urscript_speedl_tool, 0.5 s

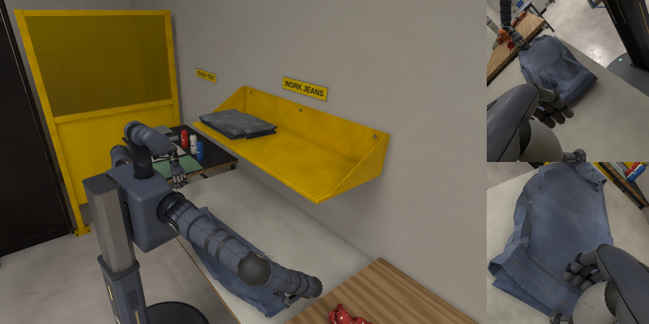R 166 1064 860, -6 99 9, -57 -11 82, 41, tips 15 19 124, 21 74 126, 4 75 125, -13 76 122, -28 78 109. L -393 959 1572, 6 99 -13, -41 14 90, 44, tips 15 -18 124, 21 -76 125, 4 -76 125, -13 -77 121, -28 -79 109. Base. Camera 1832, 0 45 89, 100 -1 0

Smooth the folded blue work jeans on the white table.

speedl(in_tool([0.000, 0.014, 0.002, -0.07, 0.01, 0.00]), a=5) # right
rq_move(201) # right
set_thumb([0.001, 0.026, -0.003]) # right
set_index([0.000, -0.015, -0.003]) # right
set_middle([0.000, -0.019, -0.002]) # right
set_ring([0.000, -0.023, 0.000]) # right
set_little([0.002, -0.022, 0.000]) # right
speedl(in_tool([0.000, 0.000, 0.000, 0.00, 0.00, 0.00]), a=5) # left
rq_move(138) # left
set_thumb([0.000, 0.000, 0.000]) # left
set_index([0.000, 0.000, 0.000]) # left
set_middle([0.000, 0.000, 0.000]) # left
set_ring([0.000, 0.000, 0.000]) # left
set_little([0.000, 0.000, 0.000]) # left
set_base([0.000, 0.000, 0.000])
